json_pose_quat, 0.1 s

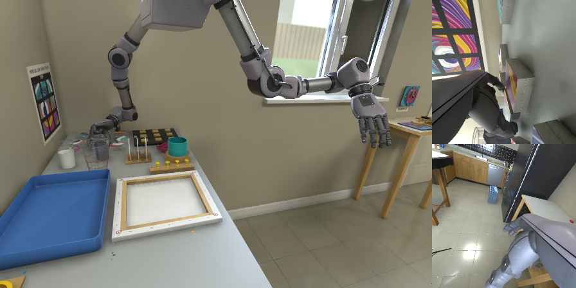R 557 -412 251, 28 -10 -95, -47 -88 -5, 96, tips 15 -12 123, 26 105 124, 5 106 125, -16 106 122, -40 102 103. L -291 321 21, -5 -82 -57, 99 2 -11, 41, tips 15 -8 124, 24 -84 125, 5 -43 74, -11 -40 66, -27 -38 60. Base. Camera -204 -852 474, 39 84 -37, 92 -39 6
{"right": {"position": [0.557, -0.412, 0.251], "rotation": [0.014, 0.958, -0.244, 0.151], "gripper": 0.096, "thumb": [0.015, -0.012, 0.123], "index": [0.026, 0.105, 0.124], "middle": [0.005, 0.106, 0.125], "ring": [-0.016, 0.106, 0.122], "little": [-0.040, 0.102, 0.103]}, "left": {"position": [-0.291, 0.321, 0.021], "rotation": [0.293, 0.602, 0.651, -0.359], "gripper": 0.041, "thumb": [0.015, -0.008, 0.124], "index": [0.024, -0.084, 0.125], "middle": [0.005, -0.043, 0.074], "ring": [-0.011, -0.040, 0.066], "little": [-0.027, -0.038, 0.060]}, "base": [0.000, 0.000, 0.000]}

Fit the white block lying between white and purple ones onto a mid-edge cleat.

{"left": {"position": [-0.291, 0.321, 0.020], "gripper": 0.033, "thumb": [0.015, -0.012, 0.124], "index": [0.024, -0.078, 0.125], "middle": [0.005, -0.043, 0.075]}}
